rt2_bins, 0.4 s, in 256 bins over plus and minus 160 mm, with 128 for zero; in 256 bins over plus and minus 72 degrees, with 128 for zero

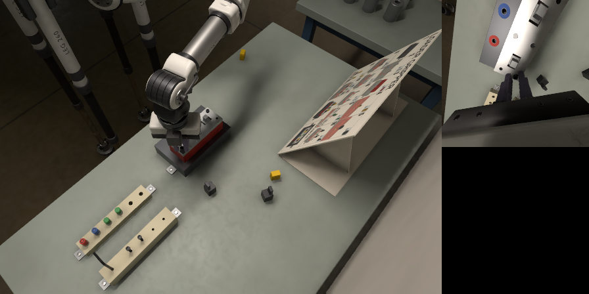R 652 -154 103, 0 1 -100, 77 64 0, 14. Base. Camera 1019 -389 823, -35 36 -87, 74 67 -2

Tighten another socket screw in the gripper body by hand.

0 128 128 128 128 127 210 221 128 128 128
